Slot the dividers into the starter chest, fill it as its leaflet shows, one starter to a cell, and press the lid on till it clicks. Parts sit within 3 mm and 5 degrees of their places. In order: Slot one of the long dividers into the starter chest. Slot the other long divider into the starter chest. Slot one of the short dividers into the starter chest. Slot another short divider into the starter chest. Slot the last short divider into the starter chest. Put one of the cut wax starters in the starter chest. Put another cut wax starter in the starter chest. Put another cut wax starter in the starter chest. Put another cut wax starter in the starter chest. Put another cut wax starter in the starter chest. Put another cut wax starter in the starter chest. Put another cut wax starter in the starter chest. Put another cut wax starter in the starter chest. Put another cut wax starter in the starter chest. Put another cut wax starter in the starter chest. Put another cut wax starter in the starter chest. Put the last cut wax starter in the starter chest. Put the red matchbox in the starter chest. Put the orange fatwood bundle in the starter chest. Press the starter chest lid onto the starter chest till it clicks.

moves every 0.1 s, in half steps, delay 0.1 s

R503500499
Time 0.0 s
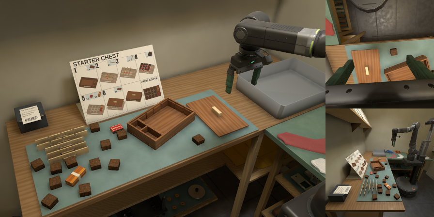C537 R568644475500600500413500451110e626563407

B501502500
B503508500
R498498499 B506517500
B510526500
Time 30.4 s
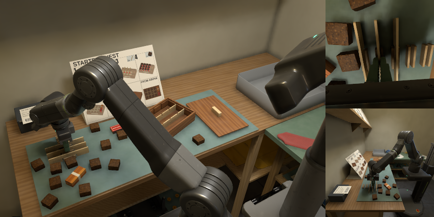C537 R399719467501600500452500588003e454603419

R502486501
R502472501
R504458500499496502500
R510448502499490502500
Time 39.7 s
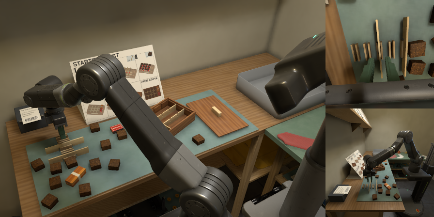C537 R395707475500600500548500412022e455602421

hold
R503504499
R504514500
R504530500
R503542499
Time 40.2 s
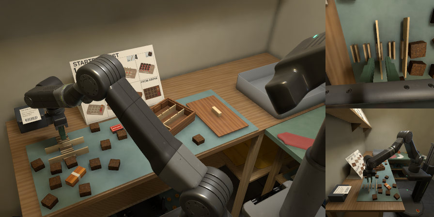C537 R395708475500600500548500412022e455603421

R503540499
R503532499
R503522499
R503514499
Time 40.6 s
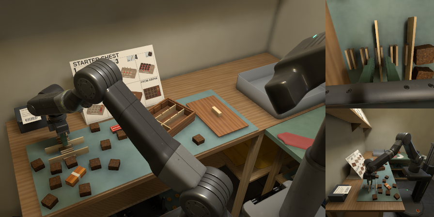C537 R396718475501600500548499412022e452607423

hold
hold
R502498501500500500478
hold
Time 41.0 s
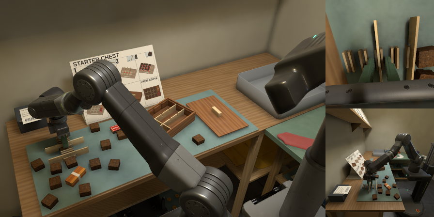C537 R395719475500600500548500412022e452608423

hold
hold
hold
hold
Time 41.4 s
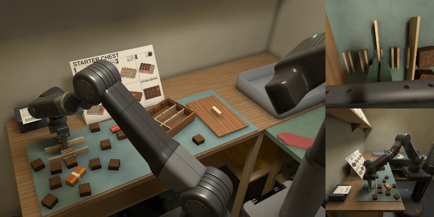C537 R395719475501600500548500412003e452608423

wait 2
R503486499
R503474499
R504458500500502500500
R510448502500504500500
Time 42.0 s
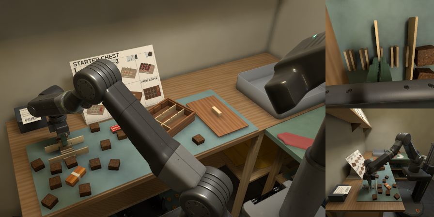C537 R395715475501600500548500412003e453605422

R532450510500508500500
R558456522500514500500
R579462533500520500500
R594468539500524500500
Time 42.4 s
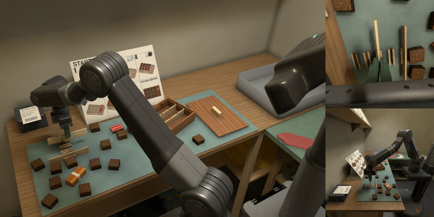C537 R404705479500600500541500409003e462597423

R601474539500526500500
R601476539500528500500
R601480539501532498500
R602484542501534498500
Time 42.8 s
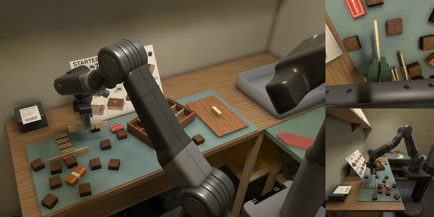C537 R423700486500600500524500403003e471591425

R602488542500536500500
R603488540500536500500
R603490540500536500500
R602492542501538498500
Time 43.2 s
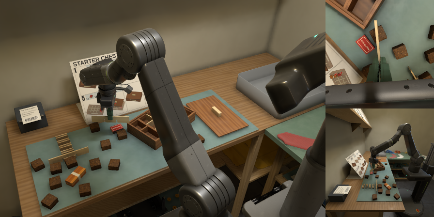C537 R448697497500600500493500400003e485585430

R602496542501538498500
R601498539500536500500
R603502540500534500500
R603506540501534498500
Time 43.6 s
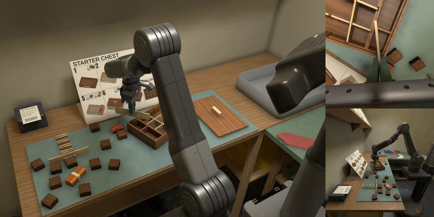C537 R470697506500600500465499406003e496584435

R600510541501532498500
R598512540500530500500
R589516535500526500500
R577520528501522498500
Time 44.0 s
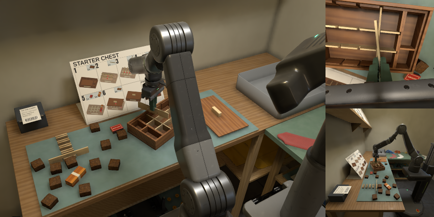C537 R492700515500600499444499417003e504586442

R552518520501518498500
R530512512503514499500
R514504503503508499500
R504500500
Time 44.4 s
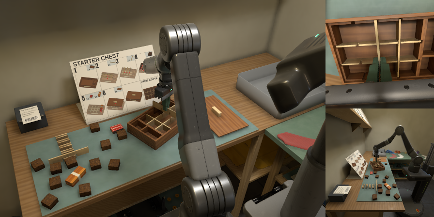C537 R502703519500600500434500425003e507588446

hold
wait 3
R499498497
R498498495
hold
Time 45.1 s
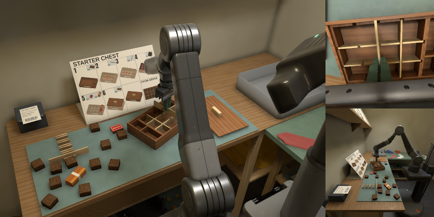C537 R502703519501600500434501425003e507588446

R499498497
hold
hold
R501506498
R500514500
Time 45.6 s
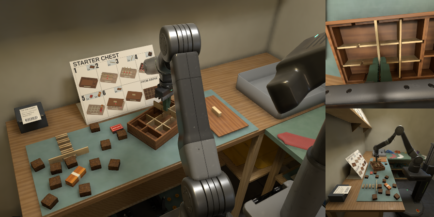C537 R502703519501600500434501425003e507588446

R500522500
R499524497
R499526497
R501526498
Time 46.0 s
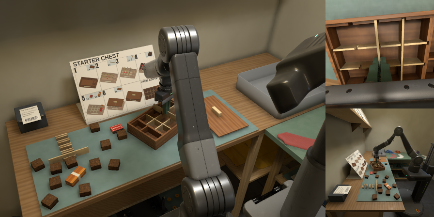C537 R502709519501600500434501425003e507590448

R501526498
R501524498
R501522498
R501518498
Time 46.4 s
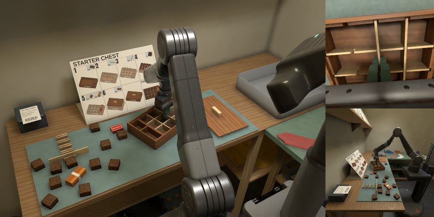C537 R502714519501600500434500425003e506592450

hold
R501502498
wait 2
R501502498500502500511
hold
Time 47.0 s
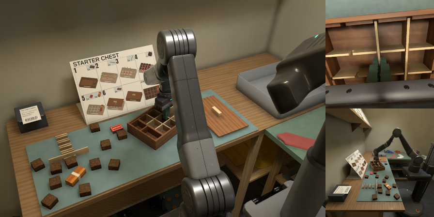C537 R502716519501600500434500425003e505594452

hold
hold
R501502498500500500500
hold
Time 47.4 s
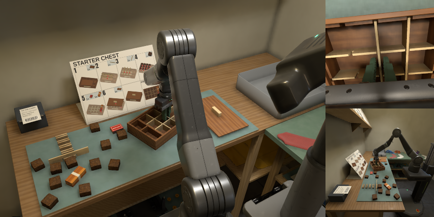C537 R502717519501600500433500425014e505594452

R501490498
R501478498
R499462497500500500504
R497446497500498500500
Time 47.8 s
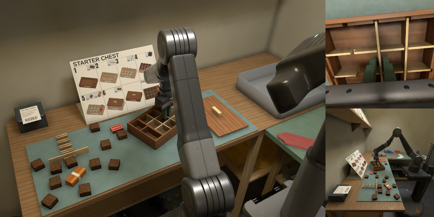C537 R502714519501600500433500425014e506593451

R485442488500494500500
R463452475500488500500
R438464461500484500500
R421472450500480500500
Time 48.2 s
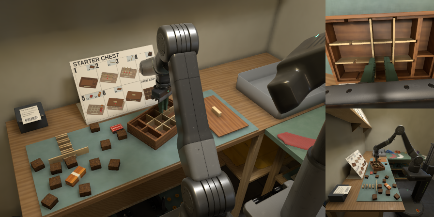C537 R496703516500600500438500421018e505587444

R412478444500474500500
R408484443500470500500
R407488442499470502500
R407490442499468502500
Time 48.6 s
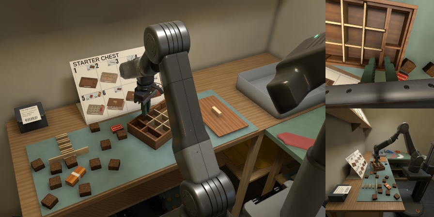C537 R474698502500600500458500409018e496582433

R408492443500466500500
R409496441500464500500
R409498441499462502500
R408500443499462502500
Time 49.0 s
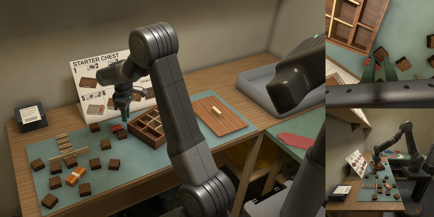C537 R456697491501600501481501402018e490581427

R408502443498464499500
R408504443498464499500
R408506443499464502500
R408510443499464502500
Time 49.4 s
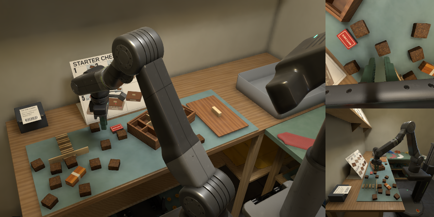C537 R435698479501600500509500400018e480583421

R408512443499466502500
R410518444499470502500
R418520447499474502500
R426522452500476500500
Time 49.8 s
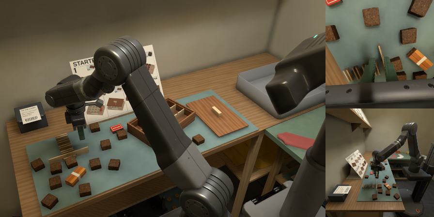C537 R415702467501600500533500406018e469587416

R444520463500478500500
R464516475499482502500
R483508489499488502500
R495502496
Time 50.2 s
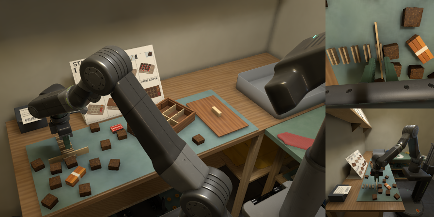C537 R403706460501600500548499412018e461592412

hold
R503498499
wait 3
R506498500
hold
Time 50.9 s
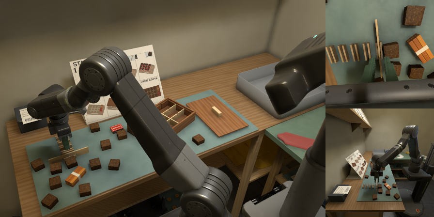C537 R403706460501600500548499412018e461593412

hold
hold
R502510501
R502524501
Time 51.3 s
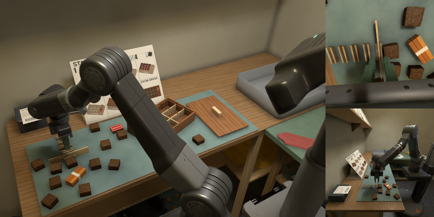C537 R404706460501600500548499412018e461592412

R502538501
R500544500
R503536499
R503522499
